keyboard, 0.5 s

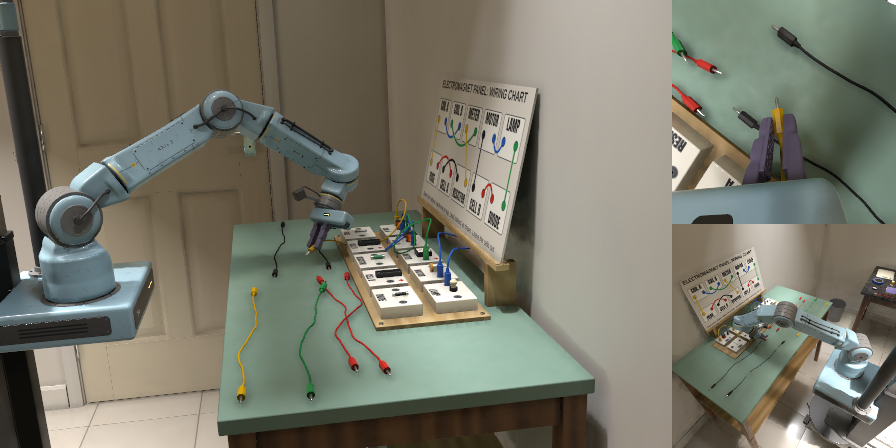R -80 455 1578, -39 78 -49, -78 0 62, 11. Base. Camera 1304, -1 25 97, 100 6 0

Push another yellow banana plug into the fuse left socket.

> d29 r27 w58 i12 e10 l12 x11
